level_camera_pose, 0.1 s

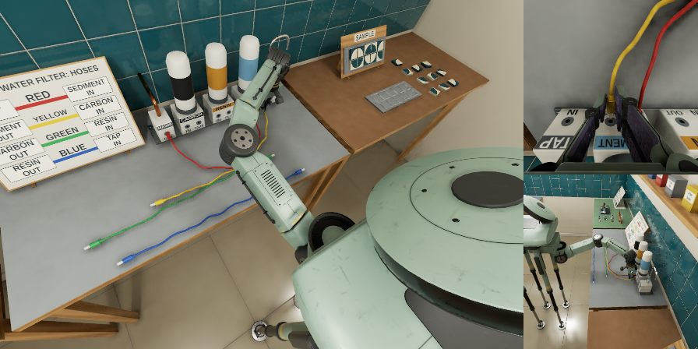R 81 708 802, -9 99 14, -84 0 -54, 14. Base. Camera 1616, 9 83 55, 99 -11 0
R520677450491599514416500446014 B500500500

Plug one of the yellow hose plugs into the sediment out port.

R520677452490599514417500445000
